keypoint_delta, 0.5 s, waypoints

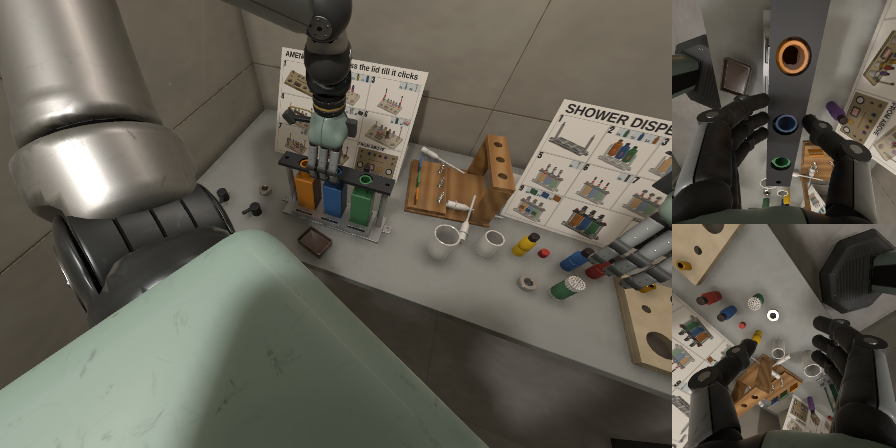R 439 352 189, 0 100 -1, -84 -1 -54, 66, tips 0 -43 145, 23 41 147, 0 41 147, -23 41 147. L -12 425 453, 0 100 1, 35 -1 94, 38, tips 0 30 144, 23 -25 146, 0 -25 146, -23 -25 146. Base. Head 45 55. Camera 601, 0 82 57, 100 0 0

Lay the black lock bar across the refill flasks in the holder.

R499500501506500501498500496t500499500i500500500m500500500r500500500 L501512500493500486503500514t500476493i500512497m500512497r500512497 B500500500 E500500
